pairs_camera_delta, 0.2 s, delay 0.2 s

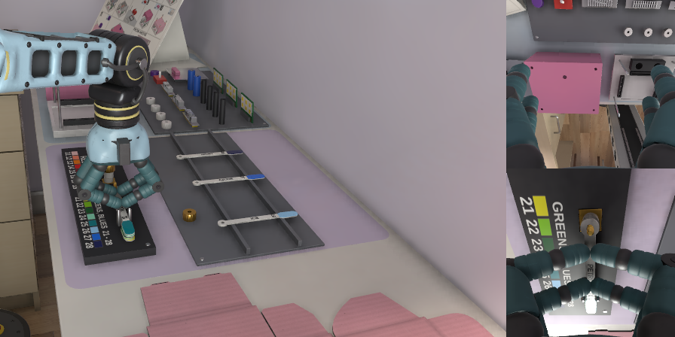R -195 56 817, -8 90 43, 92 -10 37, 0, tips 19 -8 109, 19 8 108, -19 7 108, -19 -7 108. L -273 -400 1240, -8 90 43, 38 42 -82, 112, tips 19 66 131, 19 -66 131, -19 -66 131, -19 66 131. Base. Camera 1216, 8 -90 -43

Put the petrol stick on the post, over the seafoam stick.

R: position x=+0 y=+6 z=+3 grip=+7 thumb thumb_x=+0 thumb_y=-4 thumb_z=+0 index index_x=+0 index_y=+4 index_z=+0 middle middle_x=+0 middle_y=+5 middle_z=+1 ring ring_x=+0 ring_y=-5 ring_z=+1 | L: position x=+0 y=+0 z=+0 rotation rx=-0.1 ry=+0.0 rz=+0.0 | base forward=+0 left=+0 turn_left=+0.0
